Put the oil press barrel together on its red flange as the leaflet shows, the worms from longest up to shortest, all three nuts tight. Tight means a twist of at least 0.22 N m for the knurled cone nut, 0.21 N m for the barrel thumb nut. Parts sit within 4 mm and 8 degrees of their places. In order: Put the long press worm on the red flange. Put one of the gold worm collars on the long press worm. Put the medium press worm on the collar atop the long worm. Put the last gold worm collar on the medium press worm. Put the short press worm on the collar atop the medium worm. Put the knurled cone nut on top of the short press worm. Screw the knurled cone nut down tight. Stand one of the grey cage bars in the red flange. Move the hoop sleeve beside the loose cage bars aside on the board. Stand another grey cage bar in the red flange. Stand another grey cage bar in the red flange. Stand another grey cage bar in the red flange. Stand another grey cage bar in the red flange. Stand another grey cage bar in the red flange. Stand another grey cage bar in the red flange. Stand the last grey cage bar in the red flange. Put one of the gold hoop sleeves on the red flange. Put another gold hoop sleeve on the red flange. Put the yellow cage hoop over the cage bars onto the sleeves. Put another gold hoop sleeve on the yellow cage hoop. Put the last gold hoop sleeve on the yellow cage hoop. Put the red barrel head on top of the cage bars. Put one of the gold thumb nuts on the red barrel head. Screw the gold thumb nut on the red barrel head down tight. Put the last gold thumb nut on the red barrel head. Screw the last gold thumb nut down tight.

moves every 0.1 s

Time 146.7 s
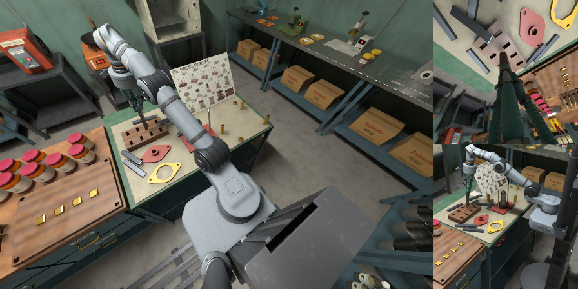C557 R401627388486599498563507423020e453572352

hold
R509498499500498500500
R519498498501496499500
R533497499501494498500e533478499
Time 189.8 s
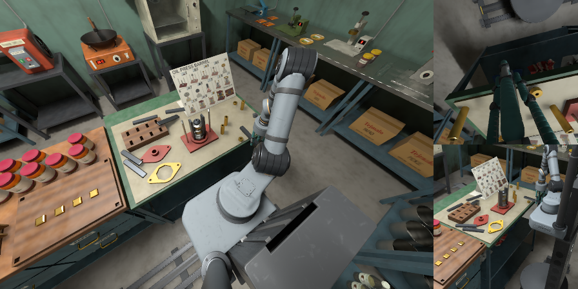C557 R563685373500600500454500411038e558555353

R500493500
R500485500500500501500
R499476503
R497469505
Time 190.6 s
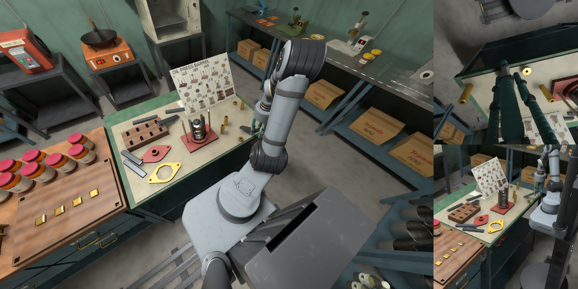C557 R559665378500600501455501411039e553545340

R487475522
R485477524501501501500
R484481525e493502504
R484485525
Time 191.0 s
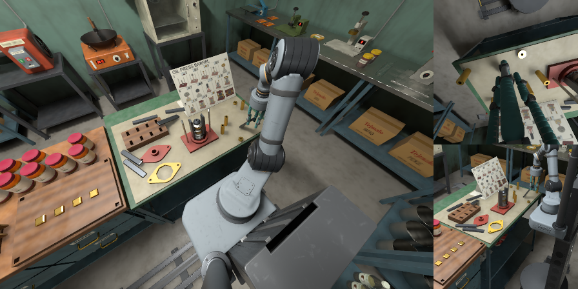C557 R552653389499600501454500411039e549545340

R488491520502500501500
R492495514
R496498507
hold
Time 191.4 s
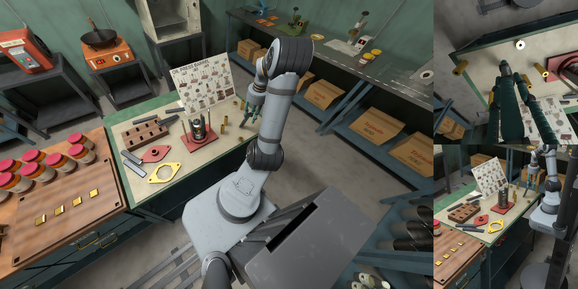C557 R549651394498600503454501411039e547545342

hold
hold
hold
R500502501500500499514
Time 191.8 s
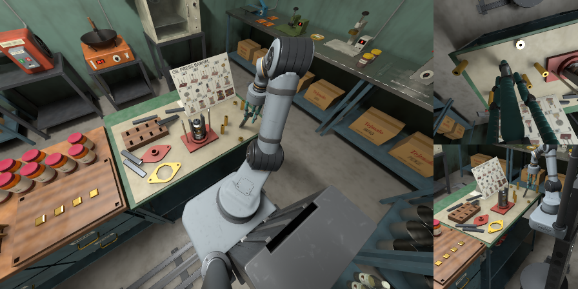C557 R549651394498600503454501411039e547545342

R500502501500500499509
hold
hold
R500499500
hold
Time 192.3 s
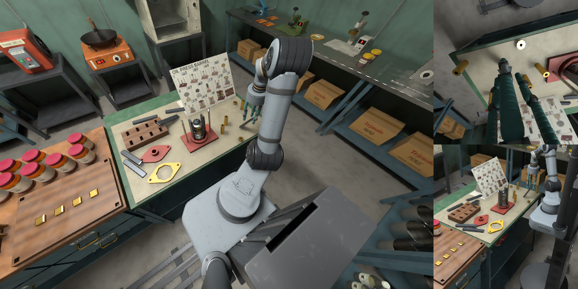C557 R549651394498600503454502411048e546545343

hold
R495498506
R491496513500500501497
R488496518
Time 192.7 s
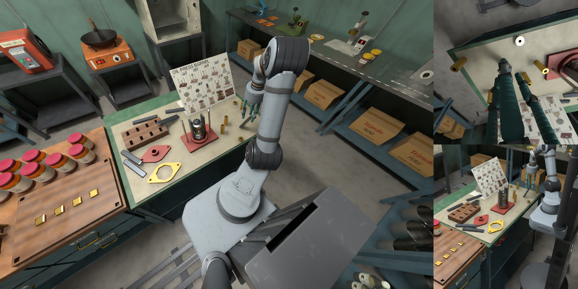C557 R547650398498600503454501411045e545546344

R487495519500500500496
R489491517500500500500
R490488515
R493487512
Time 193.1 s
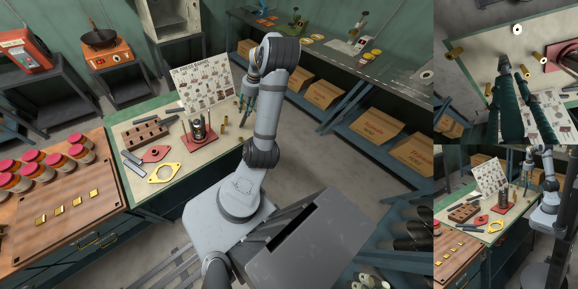C557 R542646405497600503454501411043e542548349

R494489510
R495494508
R496498506500499500500
R497499504500496500500
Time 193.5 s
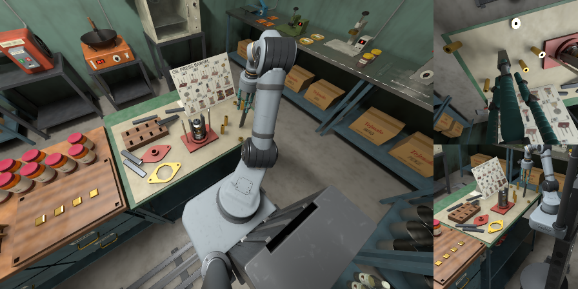C557 R540644408497600502455501410043e541548351

R498500501500491499497
R498500498501483499500
R497500496501475499500
R498500495501470499500
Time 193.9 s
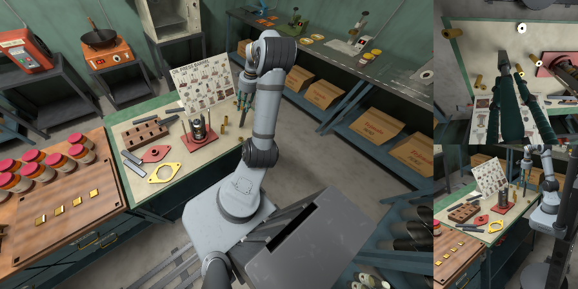C557 R539644407498600503484503401040e540548350

R499500495500468499497
R500500495500467499500
R501500495500467499500
R502500495500470499500
